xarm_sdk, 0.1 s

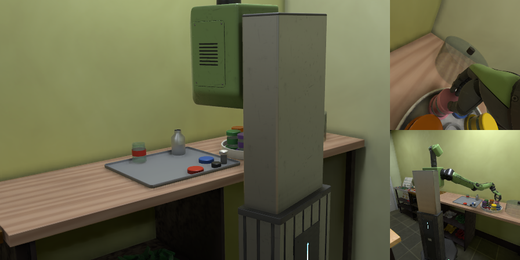R 434 -715 118, 0 0 -100, -33 -94 0, 20, tips 15 29 124, 24 64 125, 7 63 125, -10 40 66. Base. Camera -630 952 496, 63 -75 -21, -77 -64 -3
arm.set_servo_cartesian([433.9, -714.8, 117.6, 179.9, -0.3, -19.1])
arm.set_gripper_position(175)
arm.move_thumb(15.2, 28.9, 124.1)
arm.move_index(23.6, 63.8, 125.2)
arm.move_middle(6.6, 63.5, 125.2)
arm.move_ring(-9.7, 40.1, 65.7)
base.move(0.0, 0.0, 0.0)

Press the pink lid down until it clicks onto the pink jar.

arm.set_servo_cartesian([433.8, -714.9, 117.6, 179.9, -0.3, -19.1])
arm.set_gripper_position(117)
arm.move_thumb(15.2, 29.9, 124.1)
arm.move_index(23.6, 64.8, 125.2)
arm.move_middle(6.6, 64.5, 125.2)
arm.move_ring(-9.7, 40.1, 66.7)
base.move(-0.1, 0.0, 0.0)
